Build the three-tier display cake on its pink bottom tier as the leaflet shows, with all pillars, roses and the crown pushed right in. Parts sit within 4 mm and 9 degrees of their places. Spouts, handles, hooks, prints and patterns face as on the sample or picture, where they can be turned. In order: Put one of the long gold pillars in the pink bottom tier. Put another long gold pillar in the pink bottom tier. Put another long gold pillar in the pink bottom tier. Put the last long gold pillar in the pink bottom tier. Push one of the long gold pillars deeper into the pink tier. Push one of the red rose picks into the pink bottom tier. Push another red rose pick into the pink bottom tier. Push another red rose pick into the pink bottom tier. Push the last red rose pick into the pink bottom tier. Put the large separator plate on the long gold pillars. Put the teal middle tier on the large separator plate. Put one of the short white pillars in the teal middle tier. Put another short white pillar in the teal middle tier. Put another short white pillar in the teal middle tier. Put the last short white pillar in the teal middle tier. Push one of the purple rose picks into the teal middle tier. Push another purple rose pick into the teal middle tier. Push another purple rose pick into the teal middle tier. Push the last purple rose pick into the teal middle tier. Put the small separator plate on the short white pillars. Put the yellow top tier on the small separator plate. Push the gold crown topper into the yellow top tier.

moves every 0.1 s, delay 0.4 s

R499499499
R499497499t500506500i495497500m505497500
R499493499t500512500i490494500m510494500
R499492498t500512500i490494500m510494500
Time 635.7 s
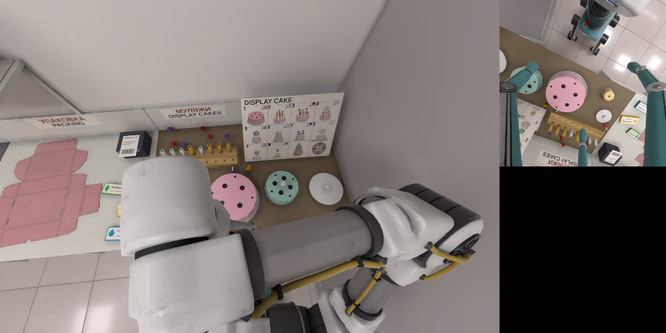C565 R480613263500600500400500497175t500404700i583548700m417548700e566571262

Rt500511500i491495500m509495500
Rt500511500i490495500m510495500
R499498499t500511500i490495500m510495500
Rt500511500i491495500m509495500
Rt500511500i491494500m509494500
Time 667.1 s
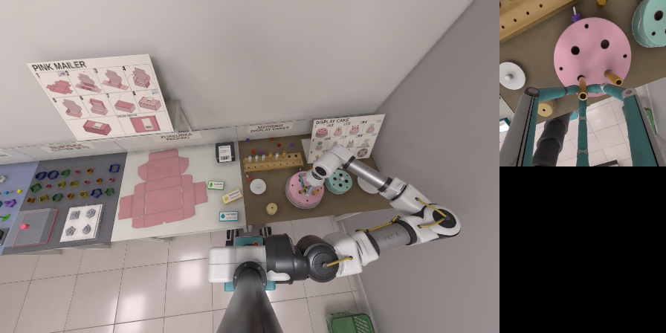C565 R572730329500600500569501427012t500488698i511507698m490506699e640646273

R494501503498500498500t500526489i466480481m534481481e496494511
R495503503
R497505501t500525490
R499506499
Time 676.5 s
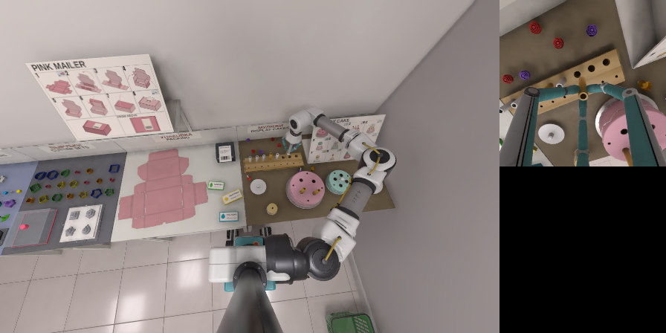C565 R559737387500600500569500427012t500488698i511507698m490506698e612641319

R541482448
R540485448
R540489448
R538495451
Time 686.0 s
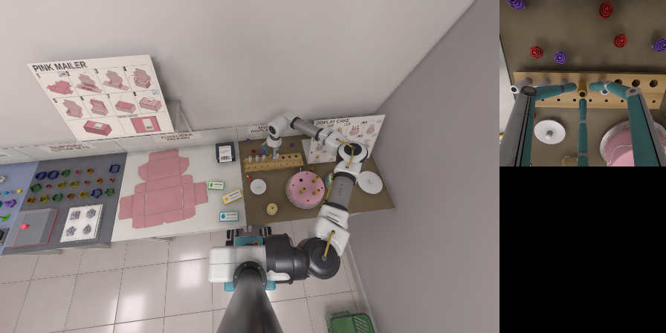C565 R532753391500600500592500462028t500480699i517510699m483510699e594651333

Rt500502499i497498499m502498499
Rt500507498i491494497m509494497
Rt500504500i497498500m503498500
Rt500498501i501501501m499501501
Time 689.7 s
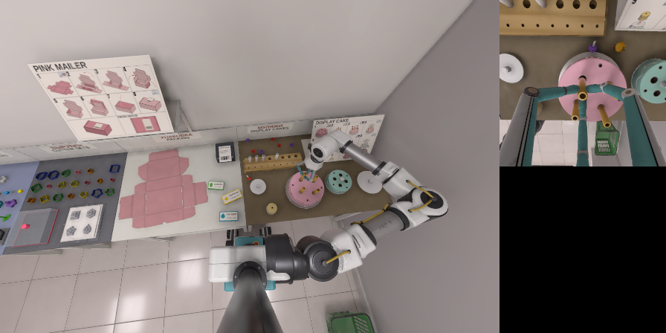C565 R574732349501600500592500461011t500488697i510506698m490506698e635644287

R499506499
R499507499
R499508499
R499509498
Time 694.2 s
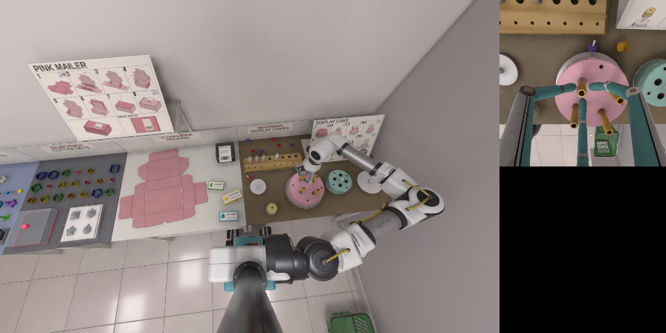C565 R574735349501600500592499461029t500479699i518510699m482510699e635646287

R534494457
R533499457
R526503466
R518506475
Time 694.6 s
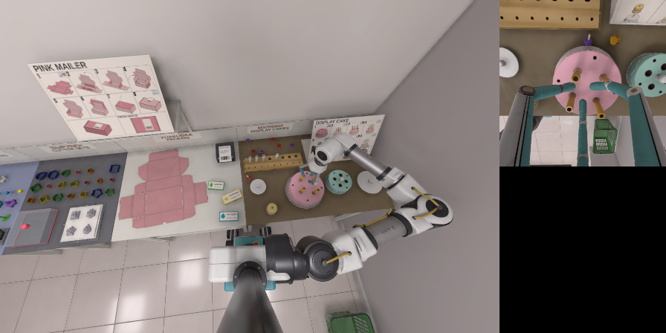C565 R581729341501600500592499461031t500478699i519511699m481511699e639647276

R509505486
R503503493500500500500
hold
hold
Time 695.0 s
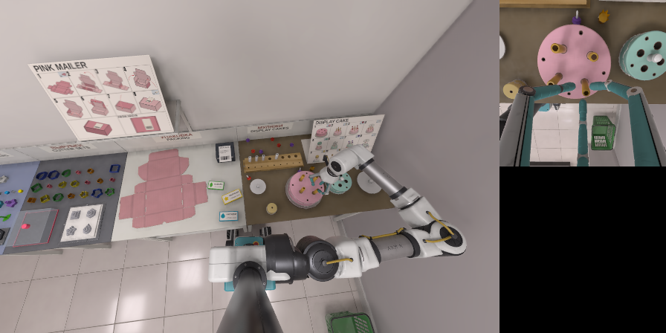C565 R590729330500600500592500461031t500478699i519511699m481511699e642651259

hold
R499503500t500501500i499500500m500499500
R498508500t500503499i497498499m503498499
R498515500t500508498i490494497m510494497
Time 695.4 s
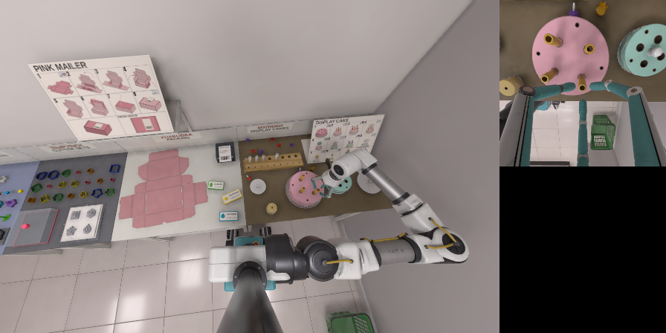C565 R591730328500600500592500461031t500478699i519511699m481511699e643651257

R498519500t500502500i498499500m502499500
R498519500t500498501i503502501m498501501
R499516499i506504502m495503502
R499510499
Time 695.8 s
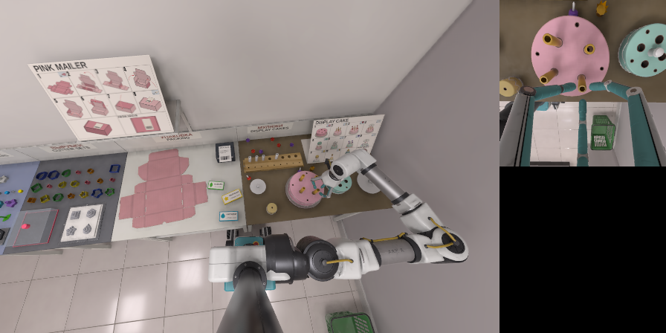C565 R591733328500600500592500461023t500481698i515508698m484509698e643651257

hold
hold
Rt500502500i498499500m502499500
Rt500508500i494496500m507496500
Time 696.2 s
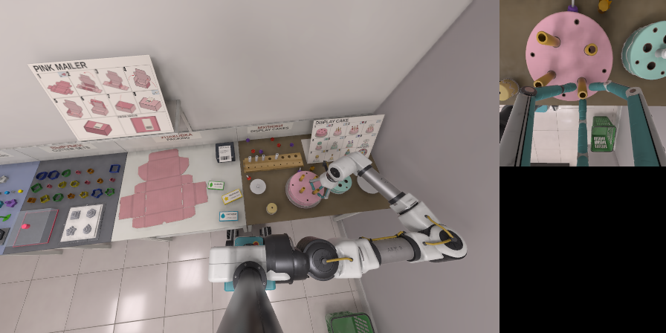C565 R591739328500600500592500461028t500480699i518510699m483510699e643652258

Rt500501500i499499500m501499500
Rt500505498i493496498m507496498
Rt500511496i487492495m513493495
Rt500518494i479488492m521488492
hold
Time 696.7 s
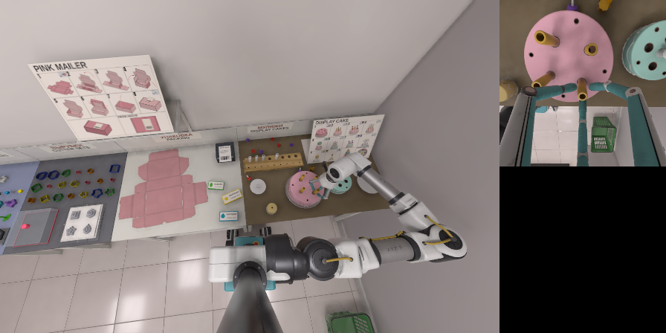C565 R591739328500600500592500461019t500484699i514508699m486508699e643652258

hold
Rt500514495
R498499500
R497499501
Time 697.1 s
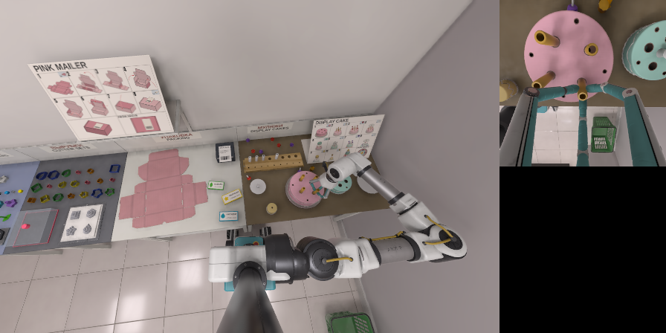C565 R591739328500600500592500461012t500487698i511506698m490507698e643652258

R497499502
R497499501
Rt500513496m517487492
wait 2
Rt500521492i472485487m527482486
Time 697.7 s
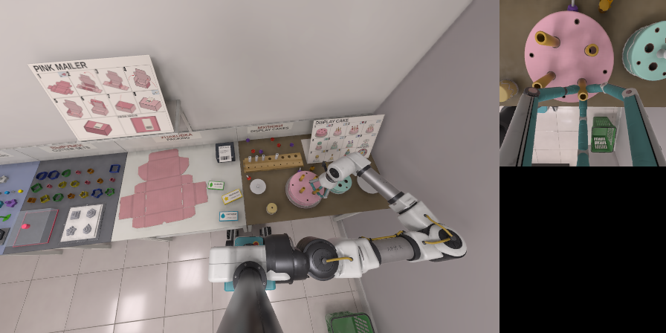C565 R590739329500600500592500461012t500487698i511506698m490507698e642651259

R498499500500499500500t500526489i467482483m533479482
R498501500t500526489i466481482m533479481
R498503499
R498505499m533478481
R499507499
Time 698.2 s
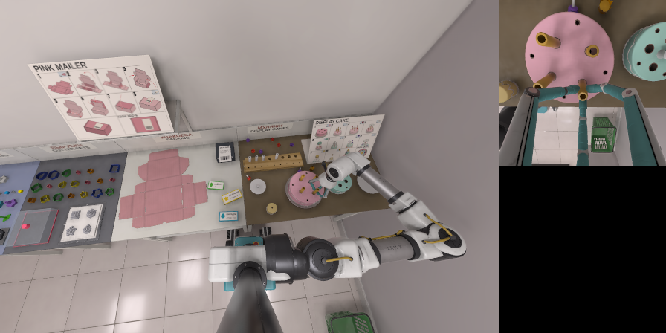C565 R590739329500600500592500461011t500488698i510506698m490507698e642651259

R499509499
R500509499
R500509499
R500499500t500526489i467480483m533480483
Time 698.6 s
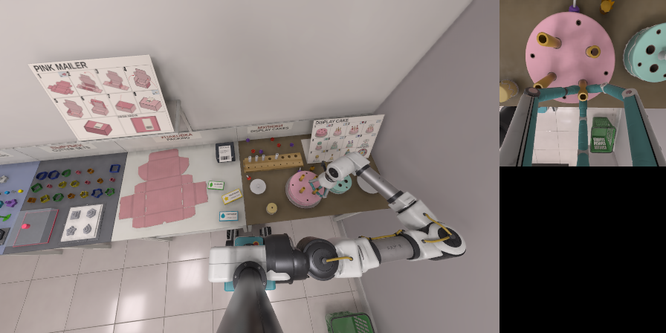C565 R590740330500600500593500462011t500488697i510506698m490507698e643651260

R500499499
hold
hold
hold
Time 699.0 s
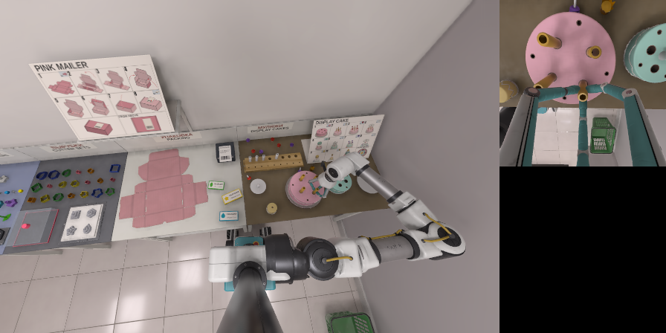C565 R590740330500600500593500462011t500488697i510506698m490507698e643651261

hold
R499499499
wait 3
R499499499
hold
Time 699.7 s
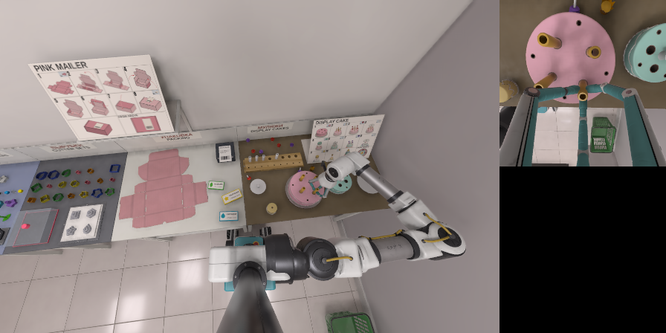C565 R590740329500600500592500462011t500488697i510506698m490507698e643651260

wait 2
Rt500525490i468482484m531480483
Rt500512496i484491494m516490494
Rt500499500i500500501m500500501
Ri501500500m499500500
Rt500499500i501500500m499501500
Rt500499499i501501499m499501499
Ri501501499
Rt500499500
Ri501500500
Rt500495501i504502501m495502501
R499499499t500495501i505502501m494502501
R500495498t500495501i505502501
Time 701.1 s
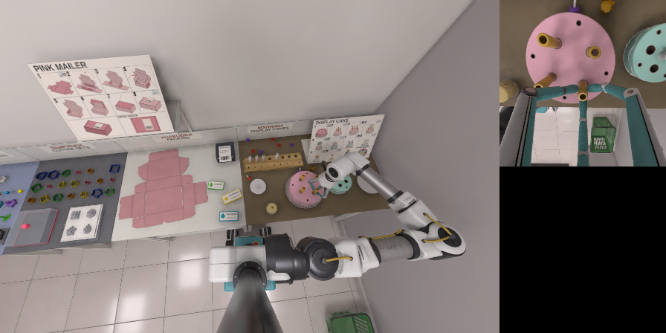C565 R590740329500600500592500462018t500485697i513508698m488508698e642651260

R500487498t500497501m497501501
R499477500t500497501i502501501m498501501
R497468503
R492468514500499500500t500497501i503502501m497502500
R485474528500497500500t500498500
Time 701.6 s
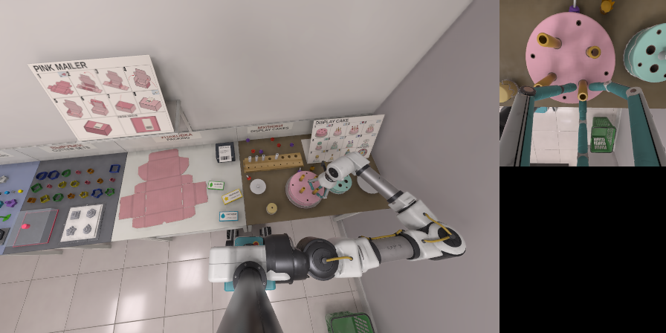C565 R590739329500600500592500462029t500479698i518510699m482510699e643651259

R477485543500496500500i502501500
R472494554500495500500
R469502560500494500500e482491566
R468507562500493500500e477492566
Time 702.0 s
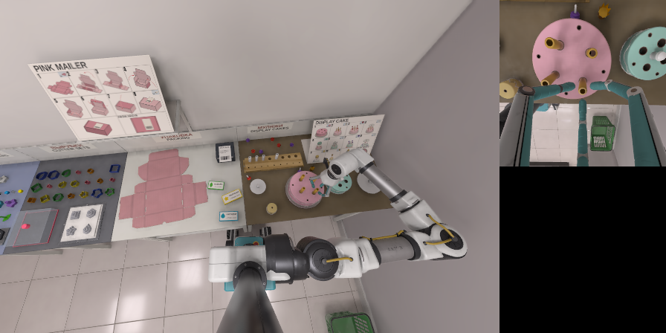C565 R589730332500600500593500462035t500476700i521512700m479512700e642650263

R468510562501493500500e474494564
R469513562501493500500e470497560
R469514561501492500500
R469516561501492500500
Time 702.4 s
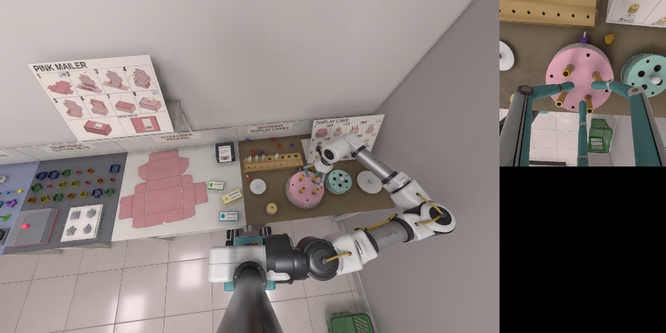C565 R581729349500600499595500468037t500475699i522512700m478513700e636647284

R469518561501492500500
R470520560502492500500
R470521559502492500500
R470523559502492500500
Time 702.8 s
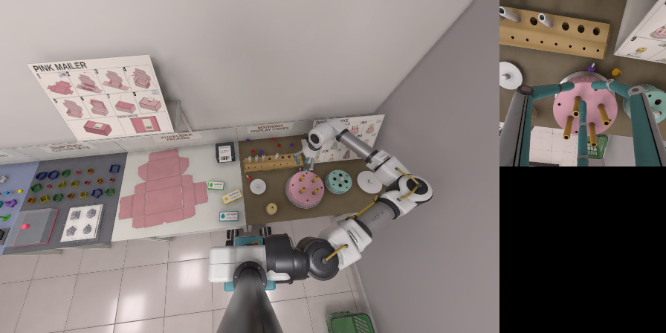C565 R571733369500600499597500476037t500475699i522512700m478513700e625646304

R470525558501492500500
R471528557501493500500
R473531554501494500500
R475533549502495500500
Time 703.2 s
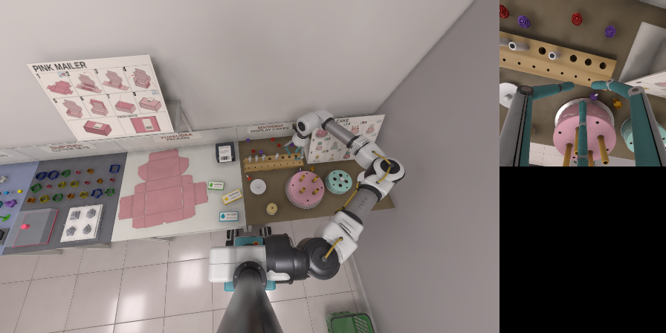C565 R562740389500600499599500485037t500475699i522512700m478513700e611650320

R480531538502496499500
R486527525502497499500
R493519513
R497510504501499500500
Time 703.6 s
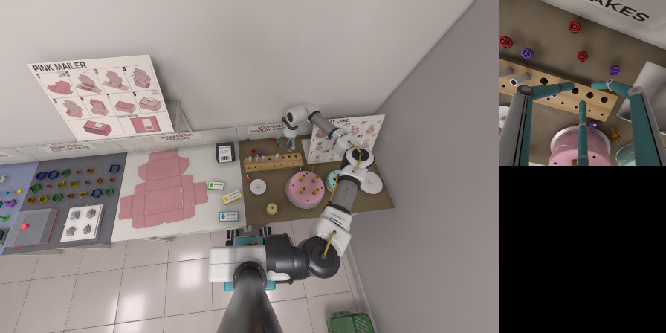C565 R553749408499600499600500493037t500475699i522512700m478513700e592657333

hold
hold
hold
R500499499
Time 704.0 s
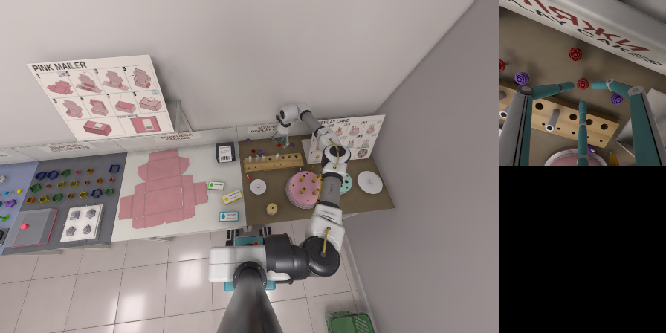C565 R549758416500600500600500496037t500475699i522512700m478513700e583663336

hold
R499503499
R499509499
R499515499
R499518499
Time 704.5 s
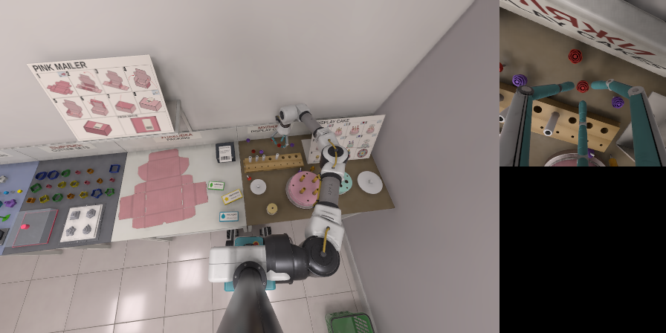C565 R549759416500600500600500496037t500475699i522512700m478513700e583663337

R498515499
hold
hold
Ri499500500m501499500
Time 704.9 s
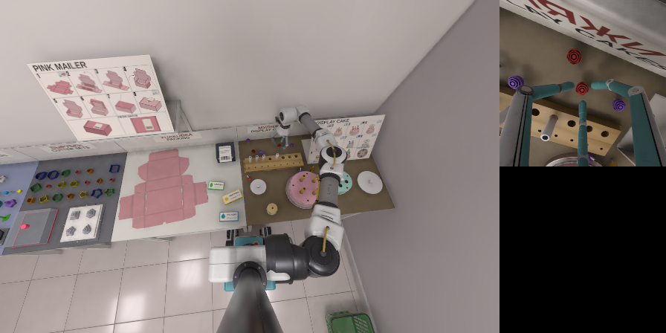C565 R549763417500600500600500497037t500475699i522512700m478513700e582666337

Rt500504500i495498500m505497500
hold
Rt500504500i495497500m505497500
Rt500504500i496497500m504498500
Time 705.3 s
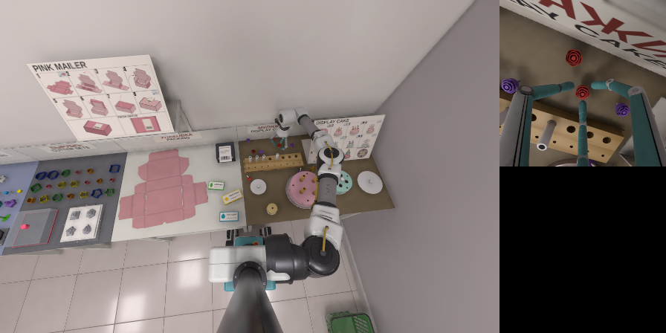C565 R549766417500600500600500497037t500475699i522512700m478513700e581667337

Rt500504500m503498500
Rt500503499i495497498m505497498
Rt500509497i487493495m513493495
Rt500514494i480488491m520488491
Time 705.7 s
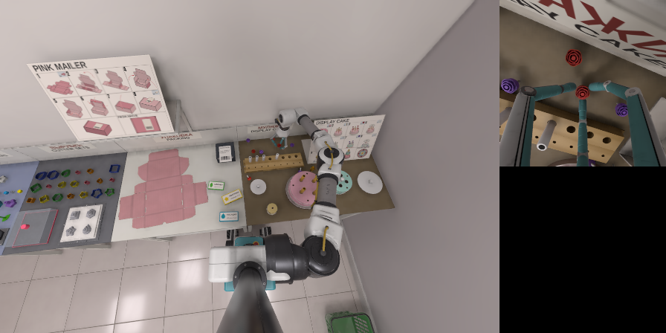C565 R549766417500600500600500497025t500480699i516509700m484509700e581667337

R500494498t500515495i480488492
R500486497
R502477490500499500500
R506470478500498500500e530477490
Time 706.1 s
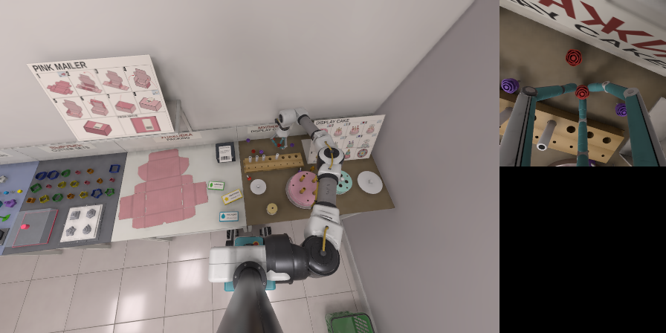C565 R549766417500600500600500496021t500482699i514509699m486508699e581667337

R510464464500497500500e545472482
R514460452500497500500
R517460444500496500500
R518460440499495500500
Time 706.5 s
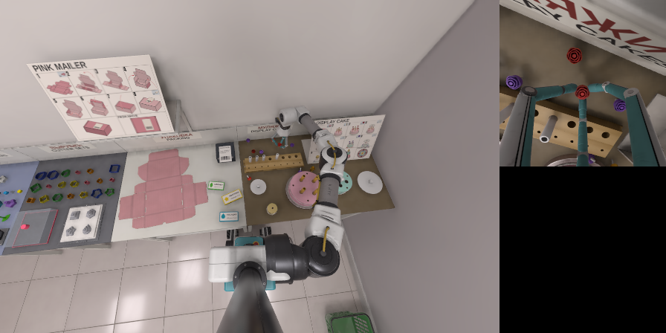C565 R550760414500600500600500497020t500482698i514509699m486508698e586663335

R518461439499495500500i482487492
R518462438499494500500
R518464438499494500500
R519466437499494500500
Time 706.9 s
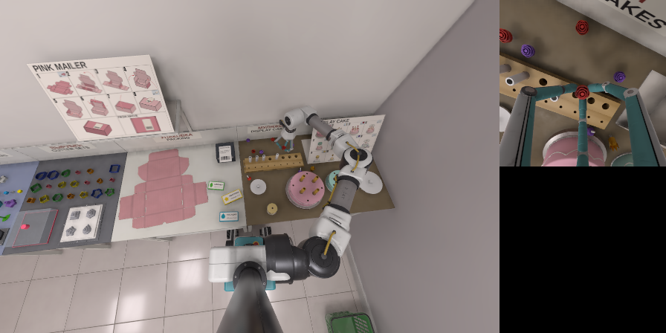C565 R555748398500600501600500502020t500482698i514509699m486508698e604653326

R519468436499494500500e539487454
R519470435499494499500
R519472434498494499500
R520475433498494500500
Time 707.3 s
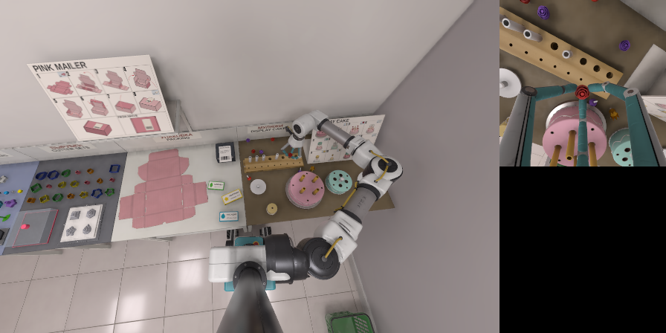C565 R561737379500600501600500508020t500482698i514508699m487508698e619647312

R520478433499494500500
R521482432499494500500
R521488432499494499500
R520495433499494500500
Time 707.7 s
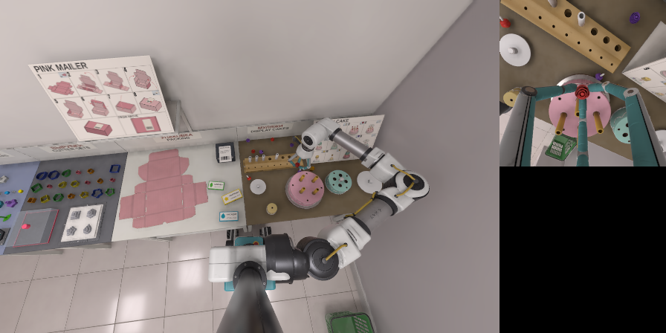C565 R567728358500600501599499515020t500482698i514508699m487508698e631645296

R518506438499495500500i482486492m518489493
R515517445499496500500
R512529457499496499500
R508538469
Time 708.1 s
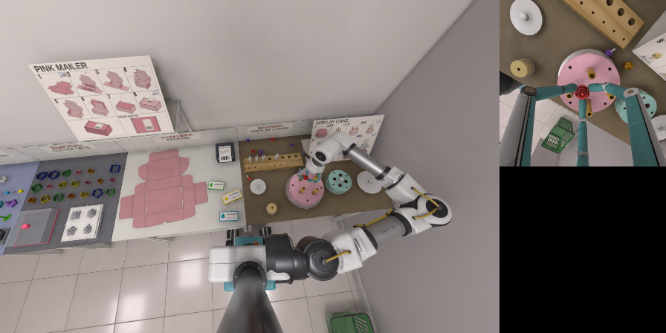C565 R575724336500600501598499522020t500482698i514508699m487508698e639647276

R505540480499497500500
R502535489
R500525494
hold
